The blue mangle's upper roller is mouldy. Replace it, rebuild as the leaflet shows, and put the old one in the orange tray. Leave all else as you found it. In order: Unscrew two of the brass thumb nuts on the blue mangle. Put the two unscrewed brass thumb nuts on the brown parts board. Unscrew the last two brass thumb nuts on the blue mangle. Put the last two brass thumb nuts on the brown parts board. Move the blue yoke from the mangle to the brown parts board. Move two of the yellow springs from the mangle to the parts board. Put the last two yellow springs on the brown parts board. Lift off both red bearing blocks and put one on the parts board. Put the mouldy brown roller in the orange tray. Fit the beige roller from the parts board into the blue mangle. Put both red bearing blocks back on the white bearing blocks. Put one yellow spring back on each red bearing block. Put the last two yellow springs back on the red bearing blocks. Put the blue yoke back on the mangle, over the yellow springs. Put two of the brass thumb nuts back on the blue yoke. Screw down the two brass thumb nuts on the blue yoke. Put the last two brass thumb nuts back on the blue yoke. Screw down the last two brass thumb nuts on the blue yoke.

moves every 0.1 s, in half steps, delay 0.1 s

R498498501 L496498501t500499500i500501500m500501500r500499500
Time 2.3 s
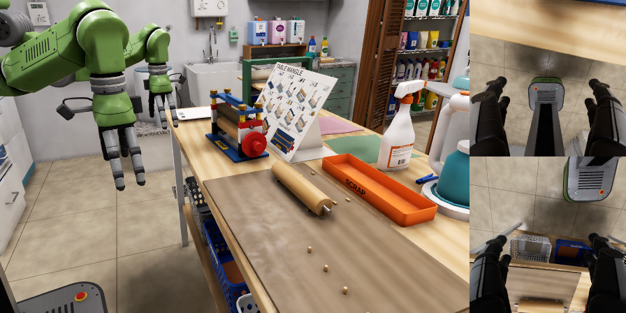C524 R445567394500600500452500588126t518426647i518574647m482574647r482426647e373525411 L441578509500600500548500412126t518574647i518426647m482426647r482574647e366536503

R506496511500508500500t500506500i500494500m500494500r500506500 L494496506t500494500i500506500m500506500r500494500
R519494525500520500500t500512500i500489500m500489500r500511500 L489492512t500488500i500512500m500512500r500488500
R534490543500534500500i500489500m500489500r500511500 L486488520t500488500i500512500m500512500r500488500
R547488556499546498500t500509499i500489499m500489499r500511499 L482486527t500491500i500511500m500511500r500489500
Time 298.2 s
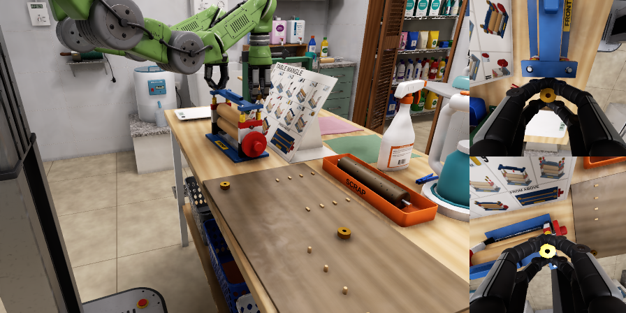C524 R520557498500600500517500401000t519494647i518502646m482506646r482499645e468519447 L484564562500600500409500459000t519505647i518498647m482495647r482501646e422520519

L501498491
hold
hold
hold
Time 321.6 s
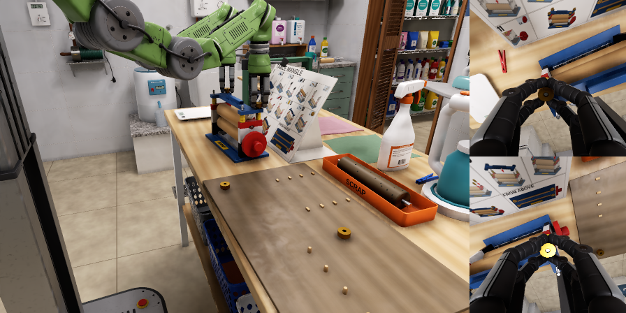C524 R520563498500600500507500400000t519494647i518507648m482507647r482493647e467522446 L494563555500600499498499400000t518505647i518493648m482489646r482505646e431526519

R499498496500592500500t500507497i500489495m500492496r500508496 L499498496499592498500t500493497i500511495m500509497r500494497
R499498496500610500500t500507497i500489495m500491496r500508496e503494501 L497498497500610500500t500495498i500510495m500509497r500492496
R497496497500612500500t499508497i500489495m500489495r500509496 L499498496500612500500t500494497i500512494m500510496r500490495
R499496496502612499500t499509496i500488494r500509496 L499498496500612500500t500493496i500513493m500511495r500489494
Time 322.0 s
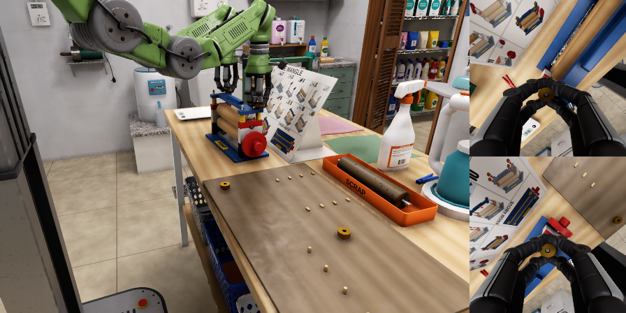C524 R520563498500600500445500417000t519496647i518503646m482504646r482497645e467521446 L494563555500600500437500422000t518503646i518494647m482493645r482504645e430525518

R499498496502612499500t499511494i500485492m500487493r500511494 L501498496499612498500t500492496i500515493m500511495r500489495
R499498496500612500500e503494501 L500496494499612498500t500491496i500515492m500511495r500488494
R499496496500612500500t499512494r500511494 L500496494501612497500
R499496496502612499500 L500496494501612497500
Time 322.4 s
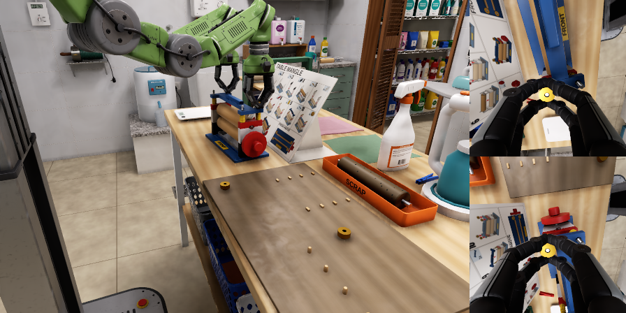C524 R520563498501600500401500485000t519496646i518503646m482504646r482497645e467520445 L494563555500600499400500494000t519502646i518495647m482496644r482502645e429522518

R499496496502614499500 L499496492500614500500
R497496497503614501500e503490501 L499496492500614500500i500515493e502472499
R497496497502612499500 L499496492500612500500
R499496496500612500500 L497496492499612498500
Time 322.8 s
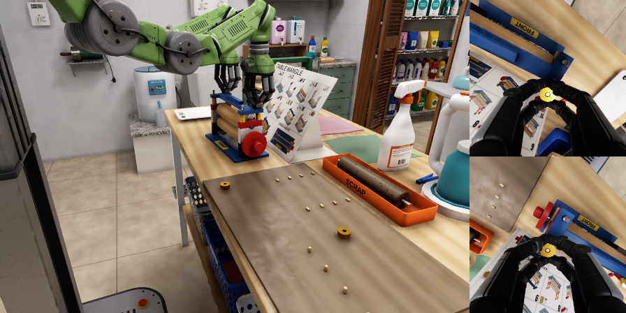C524 R520563498500600500423500564000t519496647i518504647m482504646r482498645e466519445 L494563555500600499429500571000t519503646i518496646m482497644r482504645e429518518

R497496497500612500500 L497498492499612498500
R497496497502612499500 L498498494499612498500
R499496496502612499500 L498496494502612499500
R499496496502612499500 L498498494502612499500m500509496
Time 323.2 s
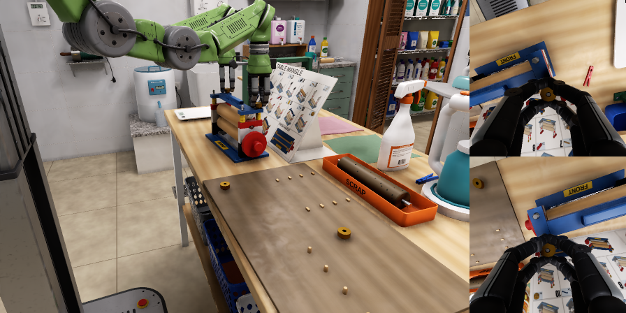C524 R520563498500600500496500600000t519496647i518504647m482504646r482498645e466516445 L494563555500600499505501600000t519503646i518497646m482497644r482505646e428514517

R499496496502612499500 L498498494499612498500
R497498497502612499500 L498496494499612498500t499490495
R497498497500612500500 L500498494500612500500
R497496497500612500500 L500498494502612499500r500485493
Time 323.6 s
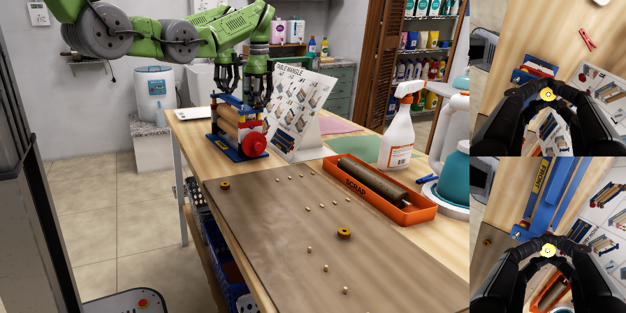C524 R520563498501600500571500570000t519496647i518504647m482504646r482498645e465513444 L494563555500600499577500563000t519503646i518496646m482497644r482505646e427510517

R499496496502612499500 L500498494499614498500
R499496496502612499500e503494501 L497496492499612498500
R497496497502612499500 L497496492499612498500
R499496496502612499500 L499498492500612500500t499493496i500513493m500508496r500487494e504498501
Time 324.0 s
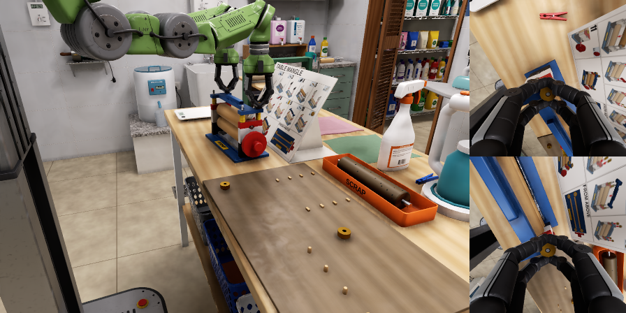C524 R520563498500600500600500494000t519496647i518505647m482504646r482498645e465509444 L494563555500600500599500485000t519502646i518496647m482497644r482505646e427506517

R497496497502614499500t499512494i500484492e503490501 L497498492500612500500i500513494m500507497r500488495e504500501
R499496496500614500500t499505496i500491495m500493496r500504497e503500503 L497498492499614498500t499499499i500508496m500502499r500494497e503502501
R499496496500590500500t499496499i500502498m500503499r500494501e506504504 L498498494499592498500t499508501i500498499m500495501r500504500e503500501
R499496496500510500500t499490500i500510500m500509501r500488502 L498498494500510500500t499513501i500492499m500490501r500511500
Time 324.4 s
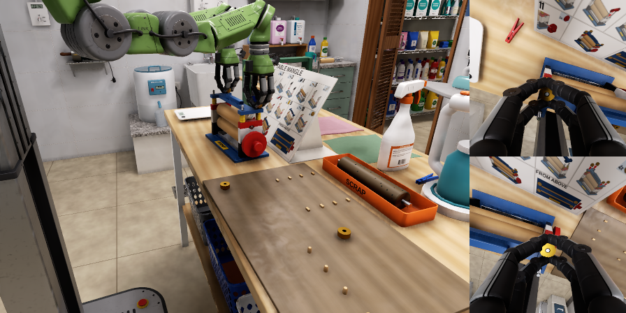C524 R520563498500600500564500423000t519495646i518504646m482505646r482498644e465508444 L494563555500600500556499417000t519502645i518494647m482496645r482503646e427506517

R497496497500430500500t500490501i500512501m500511502r500487503 L498498494500430500500t500513501i500490500m500489502r500513501
R497498497500394500500t500491500i500512501m500511501r500488502 L497498497501394502500t500509501i500491500m500490502
R497500497500388500500t500497500i500505501m500505501r500494501 L497498497501388502500t500503500i500493500m500495501r500504500
R499500496500388500500i500501500m500501500r500499500 L497498497500388500500i500496500m500499500r500501500
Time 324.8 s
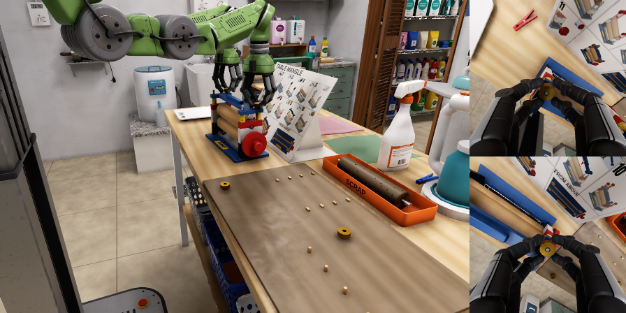C524 R520563498500600500592500461014t519485647i518515646m482515647r482485647e465510444 L494563555500600500588500453014t519515647i518485646m482485647r482515646e427508517

R499500496500388500500t500501500e503494501 L497498497500388500500t500499500i500500501m500501500e505512502
R499498498500388500500 L497498499501388502500i500502501
R499498496500388500500m500499500r500501500 L499498498500390500500
R497500497500388500500 L499500496500388500500
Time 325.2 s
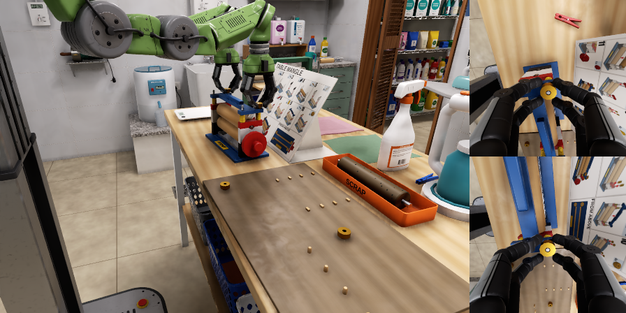C524 R520563498500600500591500543014t518485646i518515647m482515647r482485647e465511444 L494563555500600500594500533015t518515647i518484647m482485647r482515646e427512517

R499498496500388500500 L499498498501388502500
R499498498499388498500e506518506 L499498498499388503500e510504503
R499498498499388498500 L499498496498388501500
R497498497498388501500 L497496497500388500500
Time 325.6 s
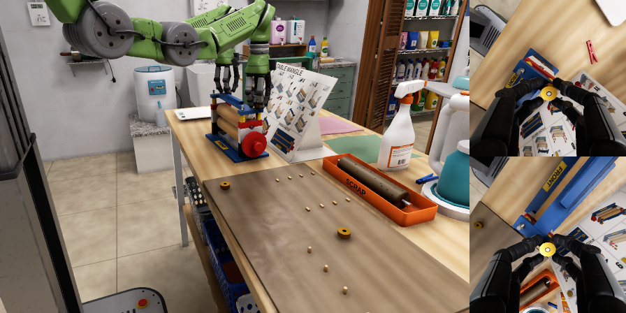C524 R520563498501600500529499596014t518485646i518515647m482515647r482485647e466514444 L494563555500600499539501592014t518515647i518485647m482485647r482515646e428515517

R497496497498388501500 L497496499501388502500
R497498497500388500500 L499498496501390502500
R499500496500388500500 L499498496500388500500
R499500496500388500500 L499498496500388500500
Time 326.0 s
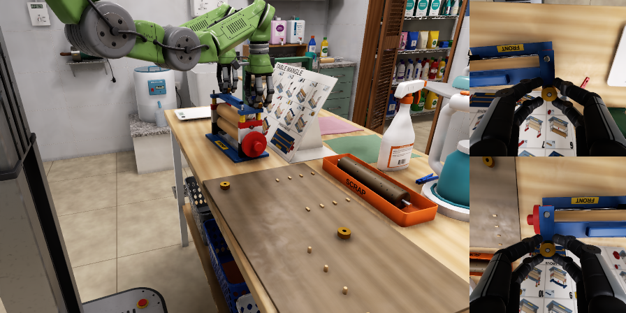C524 R520563498501600500448500586014t518485646i518515647m482515647r482485647e466517445 L494563555500600500458500591014t518515647i518485647m482485647r482515646e429518518

R499498498500388500500 L497498499500388500500
R499496498500388500500 L497498499501390502500
R497498497500388500500 L497498499499390503500
R497500497499388498500 L499498496498388501500
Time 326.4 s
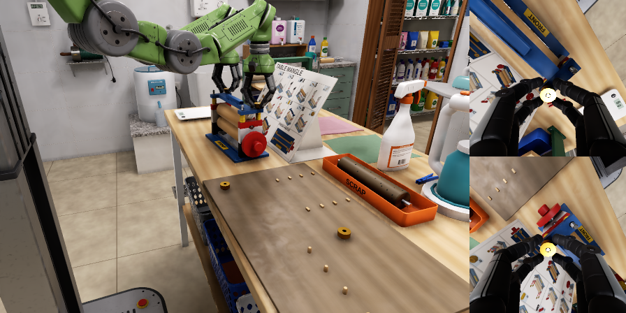C524 R520563498500600500402500519014t518485646i518515647m482515647r482485647e467518445 L494563555500600500404500530014t518515647i518485647m482485647r482515646e430522518

R497498497499388498500e503512503 L499498496500388500500e503504503
R497498497500388500500 L497498497500390500500
R499498496500388500500 L497498497500388500500e502496499
R499496498500388500500 L497498499501388502500
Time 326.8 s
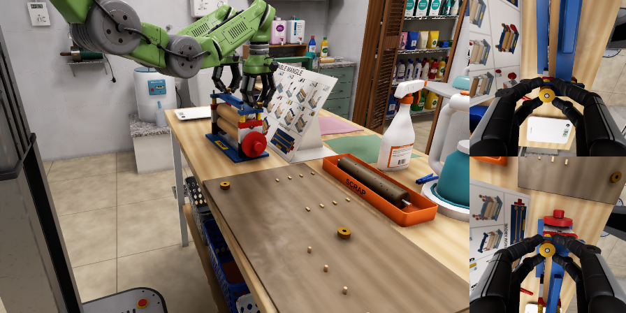C524 R520563498500600500420500440014t518485646i518515647m482515647r482485647e467521445 L494563555500600499414500449014t518515647i518485647m482485647r482515646e430524518

R497498497500388500500t500503500i500497500m500496500r500504500 L499498496501390502500t500497500i500504500m500504500r500497500
R497498497499388498500t500505500i500495500m500495500r500505500 L499498498500390500500t500495500i500506500m500506500r500496500
R499498496499400498500m500494500r500505500 L499498498500398500500t500495500r500496500
R499498496500440500500t500505500i500495500m500494500r500506500 L497498497500438500500t500495500i500506499m500500499r500495500
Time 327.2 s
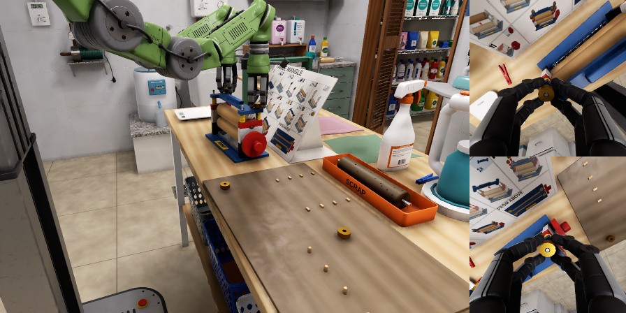C524 R520563498501600500490500400008t518488646i518512647m482511647r482488647e467522446 L494563555500600499479499402007t518511647i518489647m482488647r482513646e431526519

R499498496500478500500t500505500i500495500m500494500r500505500 Lt500495500i500506499r500495500
Rt500505500i500495500m500495500r500506500 Lt500495500
Rt500504500i500495500 Lt500496500i500504500r500495500
R497498497500512500500t500503499i500494498m500493497r500507497 L499498496500512500500t500498499i500504498m500503499r500498499
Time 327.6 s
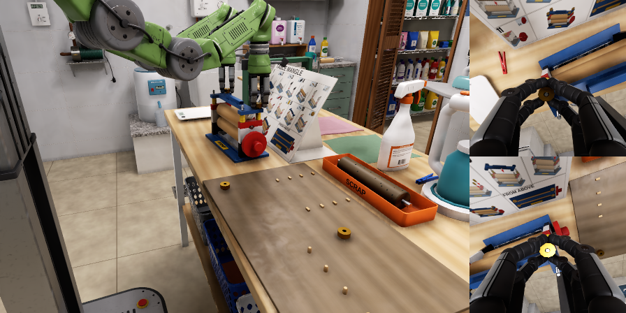C524 R520563498501600500508500400000t518493647i518508647m482507648r482492648e467522446 L494563555500600499497499400000t518506647i518492647m482487646r482508647e431527519

R497498497500552500500t500508497i500489495m500487494r500513494 L499498496500552500500t500495497i500510496m500509497r500493497
R499498496502592499500t500509496i500488494m500486494r500514494 L497498497502590499500t500493497i500511495m500510497r500492496
R499498496502610499500i500488494m500488494r500512494e504498501 L497496497502608499500t500492497i500512495m500510497r500491496e497478499
R499498496500612500500t500508496i500488494m500486493r500512494 L499496496500612500500t500492497i500513494m500509497r500491496
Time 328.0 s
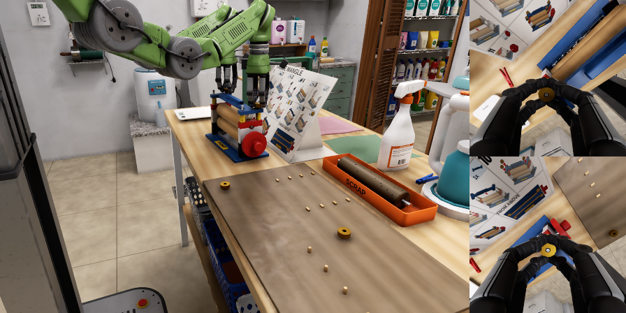C524 R520563498501600500462500407000t519496646i518503645m482504647r482497646e467522446 L494564555500600500453500412000t518505646i518493647m482492645r482505645e430526519

R499498496500612500500t499509495i500488494m500484492r500513493 L499496496499612498500t500491496i500515493m500510496r500490495
R499498496502612499500i500487494r500514493 L501496496499612498500t500491495i500516492m500511495r500488494
R499498496502612499500 L501496496502612499500t500490495i500517492m500512495r500487494
R499496496500612500500 L500496494502612499500
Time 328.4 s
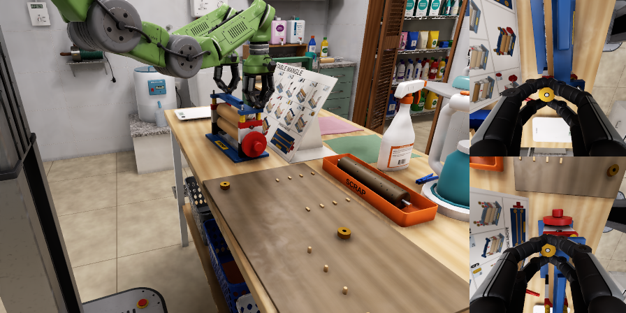C524 R520563498501600500406501466000t519496646i518503645m482505647r482498646e467521445 L494563555500600499403500476000t518504646i518493647m482493645r482505645e429522518

R499498496500612500500 L500496494499612498500
R497498497502612499500 L500496494499612498500
R497496497502612499500i500488494m500484492e503496503 L500496494500612500500
R499496496502612499500m500483491e504502505 L499496492500612500500e502474499
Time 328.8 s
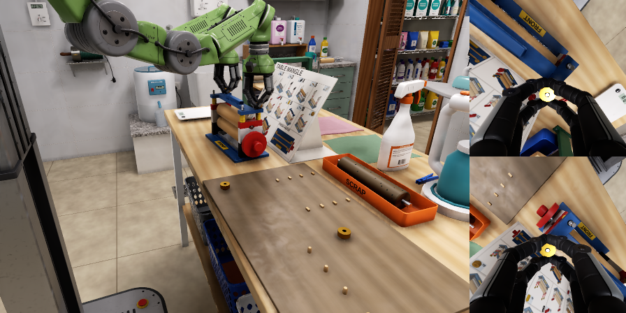C524 R520563498501600500412501547000t519495646i518503646m482505647r482498646e466519445 L494563555500600500417500556000t519504646i518494647m482493645r482505646e428519518

R499498496502612499500e503502503 L499496492499612498500e499474498
R499498496502612499500m500484491 L498496494499612498500r500486493
R499496496501612502500m500483491 L498496494500612500500
R499496496501612502500 L498498494502612499500
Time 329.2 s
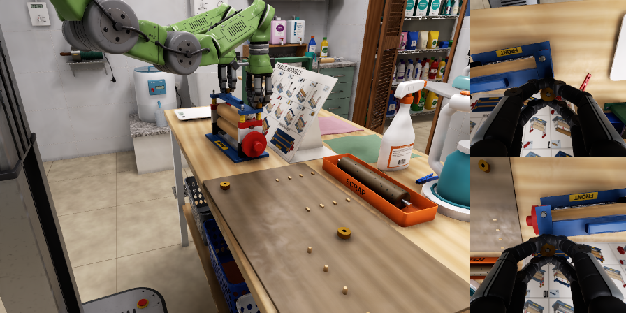C524 R520563498501600500475500597000t519495646i518503646m482505647r482498646e466519445 L494563555500600499486501599000t519504646i518497646m482494645r482506646e428514517

R499498496502614499500 L498498494501612497500
R498498494502614499500 L498498494499612498500
R499498496502612499500m500482491 L500498494500612500500
R499498496500612500500t500509496i500492496m500486494r500509496 L500496494500612500500i500514493
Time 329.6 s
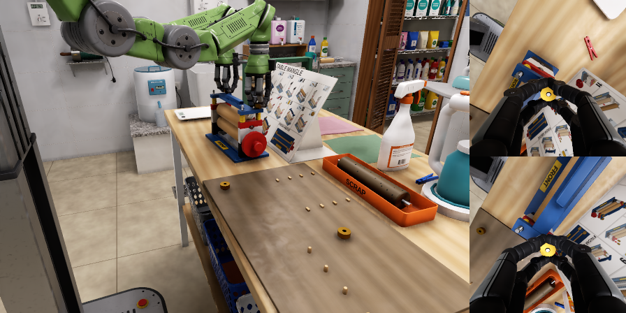C524 R520563498500600500556500583000t519493647i518503646m482507648r482498646e466516445 L494563555500600499564501576000t519503646i518496646m482494645r482506646e427511517

R497498497500612500500 L500498494499612498500
R497498497502614499500i500491495m500484492r500510495 L501498496499614498500
R499498496502612499500t500511495i500489494m500482491r500511494 L502498495501614497500
R497500497502612499500t500512494i500487493m500480490r500512493e500490500 L502498495501614497500e503492501
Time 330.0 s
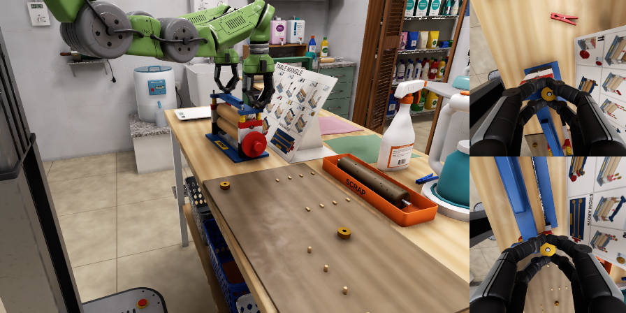C524 R520563498501600500599499514000t519493647i518504646m482508648r482498646e465512444 L494563555500600500600500503000t520502645i518493647m482494645r482505646e427507517

R499498496500612500500i500488494m500482492r500512494e500500500 L500498494500612500500e504500501
R497498497502614499500m500482491r500511494 L497498492500612500500
R497498497502614499500t499505497i500496497m500489494r500503497 L497498492499612498500t499500498i500510494m500504497r500493496e503500501
R497498497503602501500t499496499i500507500m500501497r500490501 L498498494499602498500t499510501i500498498m500495500r500505500
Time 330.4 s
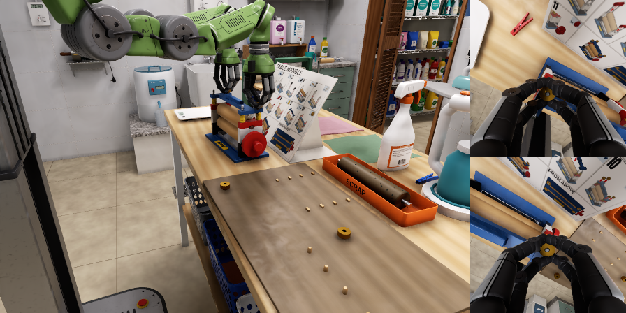C524 R520563498501600500577499436000t519495646i518501645m482508648r482500644e465511444 L494563555500600500569500428000t520501645i518494647m482494645r482505646e427505517

R497496497500562500500t499488500i500516502m500509498r500483502 L498498494500562500500t499516502i500489500m500488502r500514502
R499498496500522500500i500516503r500483503 L498498494500522500500t499515503i500489500m500487503
R499498496t500493500i500517503r500483503 Lt500510501i500490500m500488502r500510501
Ri500510502r500492501 Lt500503500i500495500m500494501
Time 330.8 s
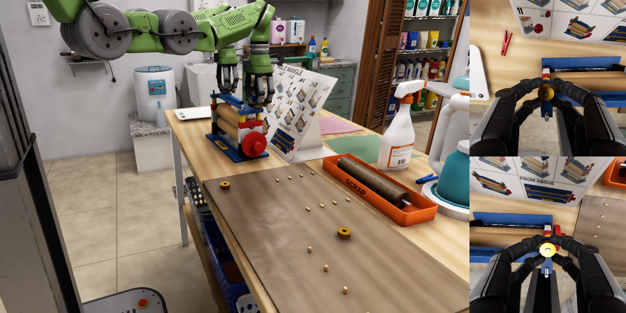C524 R520563498500600500548500412014t518484646i518514646m482515646r482486646e465508444 L494563555500600499537499407016t518516647i518484647m482484646r482515647e427505516

Ri500503500r500498500 Li500499500m500499500r500502500
Ri500499500 Li500501500
R499494498 L497492499
R499484498 L497484499i500501500
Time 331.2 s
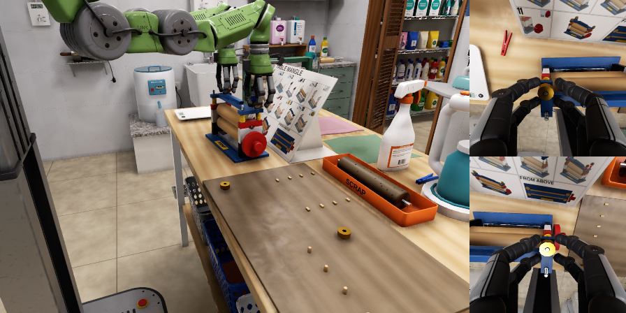C524 R520563498500600500548500412021t518482646i518519647m482517646r482481646e465508444 L494563555500600499537499407021t518518647i518481647m482481647r482518647e427505516

R497476497 L497474499
R497470497 L499468496
R499468492500496500500 L497466492500496500500
R507468476500484500500 L498468475500482500500
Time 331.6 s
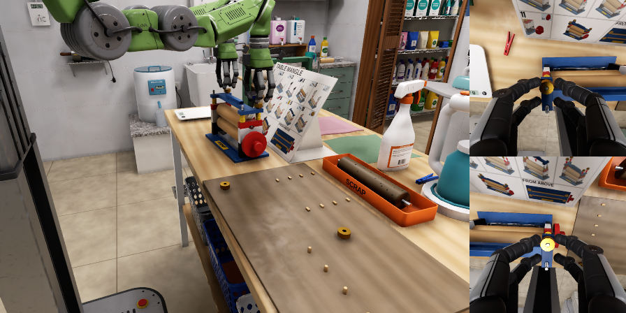C524 R520558498500600500548500412020t518482646i518518647m482517646r482481646e465505444 L494558555500600500538499407020t518518647i518482647m482482647r482518647e427503517

R512474456500468500500 L499474456501466502500
R521486433500450500500 L499486430501450502500
R526498417498438501500 L499496413500436500500
R529504409498434501500 L497502408500430500500
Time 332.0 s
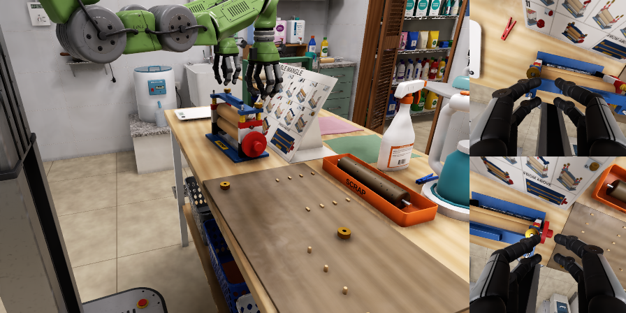C524 R524554488501600500571500430020t518482646i518518647m482517646r482481646e465505439 L494554544500600500563500422020t518518647i518482647m482482647r482518647e425502512

R528502410500432500500e509530461 L497504408498430501500e495512480
R528504412500432500500 L498504410499430503500
R529504413498432501500 L498504410499428503500
R529502413498432501500 L499502411498428501500
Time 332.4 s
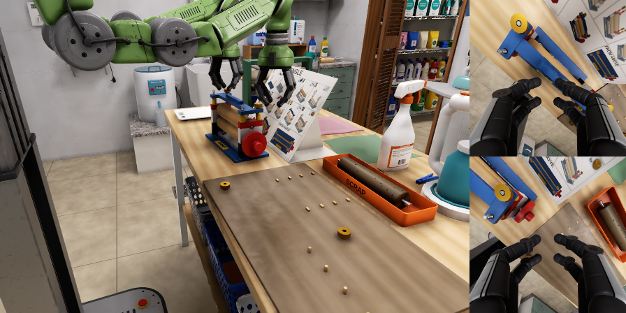C524 R531555469501600501596500473020t518482646i518518647m482517646r482481646e466512430 L494554524500600500594500465020t518518647i518482647m482482647r482518647e422507504

R527502414498432501500 L499504411498430501500
R527502414498432501500e511502464 L499502411500430500500
R528502412498432501500 L498504410501428502500
R528504412500432500500e513502466 L498504410498428501500e507508485
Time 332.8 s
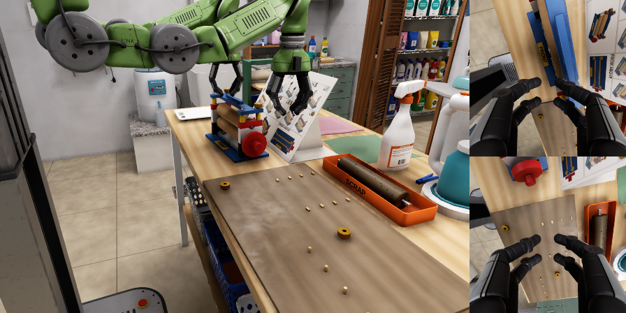C524 R537555450500600500597500523020t518482646i518518647m482517646r482481646e469514422 L495555505500600501599500517020t518518647i518482647m482482647r482518647e420512497

R529512413499432498500 L498512410498430501500
R528528416497432499500 L497530412498430501500
R527546414497432499500 L497548412500430500500
R528554416499432498500 L497556414500430500500
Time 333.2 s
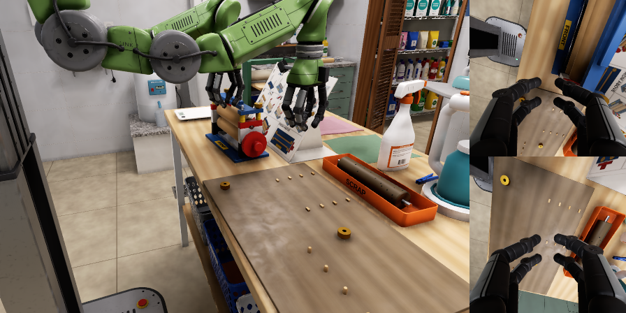C524 R544560431500600500573500568020t518482646i518518647m482517646r482482646e471517414 L495560486500600500576500565020t518518647i518482647m482482647r482518647e420517491

R528560416500432500500 L497560414498430501500
R528560416497434499500 L497560414497430499500
R527560414499434498500 L497562414499430498500
R525560415499432498500 L495562415499430498500
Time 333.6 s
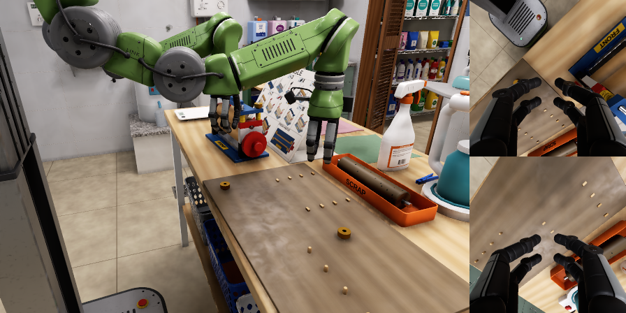C524 R551573413499600500532500595020t518482646i518518647m482517646r482482646e475525407 L495574467499600501534500594020t518518647i518482647m482482647r482518647e421527485

R526560417499432498500 L496560417497430499500
R525558421499436496500 L497558418497432499500
R523552428499442496500 L498554427497440499500
R519540445499454496500e512494485 L499540443499454498500e511516477
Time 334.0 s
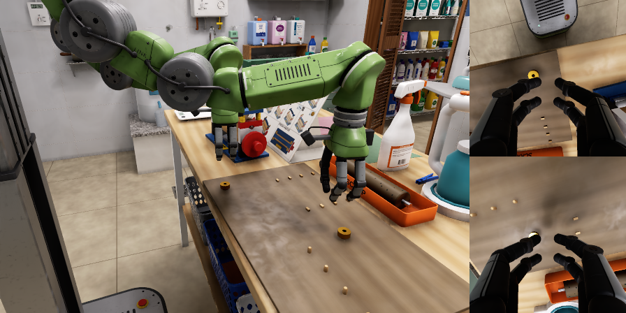C524 R557587395499600501484499599020t518482646i518518647m482517646r482482646e479527399 L495587448499600501484499599020t518518647i518482647m482482647r482518647e423533478

R511524464497468497500 L498526465499468498500
R503510484497484499500 L497510484497484499500
hold
L497498503
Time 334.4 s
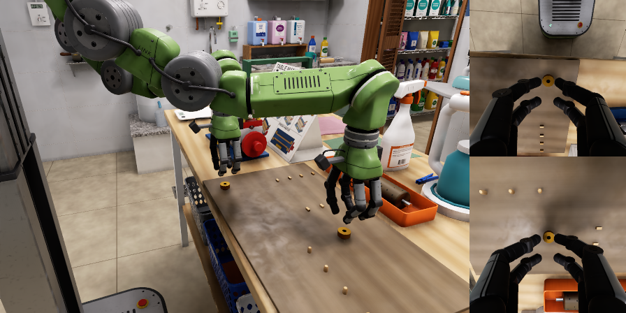C524 R559592388500600500465500594020t518482646i518518647m482517646r482482646e482525396 L495592441499600500465499594020t518518647i518482647m482482647r482518647e425536474

hold
hold
hold
R499500503 L499500503
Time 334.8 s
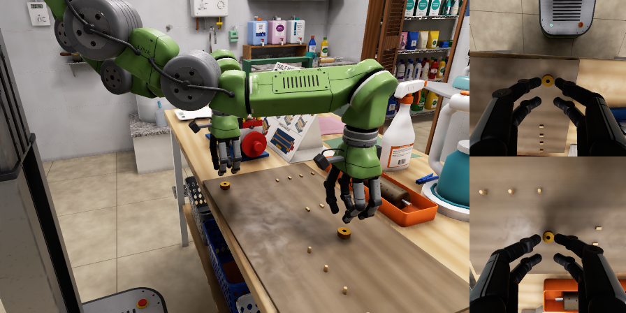C524 R559592388500600500465500594020t518482646i518518647m482517646r482482646e482526396 L495592442500600500465500594020t518518647i518482647m482482647r482518647e425536474

R498500505 L499502504
hold
hold
hold
